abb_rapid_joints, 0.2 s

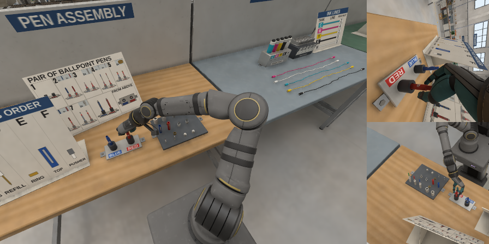R joints 58 48 83 115 -31 23 -69, 498 160 80, 49 3 -87, 0 100 3, 13, tips 13 21 105, 13 57 105, 6 37 61. Torso joints 494. Base. Camera 11 124 615, 60 -29 -74, -44 -90 0
MoveAbsJ [58.3,47.6,83.2,114.6,-30.6,23.3,-69.1], vmax, fine, tool0;
g_MoveTo 13.0;
Set_thumb [12.5,21.3,104.6];
Set_index [13.1,56.7,105.2];
Set_middle [5.7,37.1,61.4];
Set_torso [493.8];
Set_base [0.0,0.0,0.0];

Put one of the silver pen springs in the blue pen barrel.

MoveAbsJ [59.1,47.1,85.0,113.8,-29.9,25.1,-69.0], vmax, fine, tool0;
g_MoveTo 13.4;
Set_thumb [12.7,20.9,104.7];
Set_index [13.1,56.5,105.2];
Set_middle [5.6,37.1,61.2];
